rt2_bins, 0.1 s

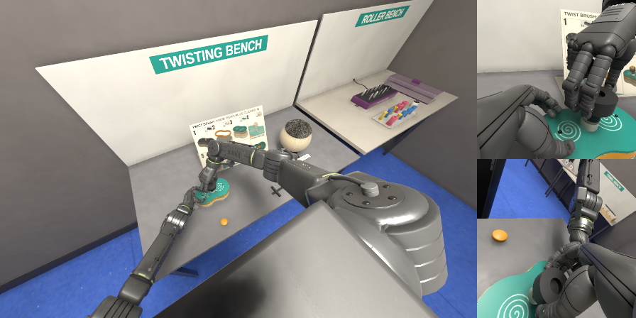R 499 -117 108, -1 0 -100, -37 93 0, 55, tips 13 5 104, 20 72 105, 5 73 105, -8 34 55, -18 33 50. L 502 -66 67, 9 -71 -70, -100 -3 -10, 42, tips 13 -12 104, 20 -67 105, 5 -67 105, -8 -34 56, -17 -33 50. Base. Head -31 52. Camera 115 -39 790, 53 -32 -79, -52 -85 0

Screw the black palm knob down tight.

0 128 128 128 128 128 128 98 129 127 127 128 123 128 128 124 128 128 128 128 128 128 128 128 128 128 128 128 128 116 128 128 128 128 128 128 128 128 128 128 128 128 128 128 128 128 128 128 128 128
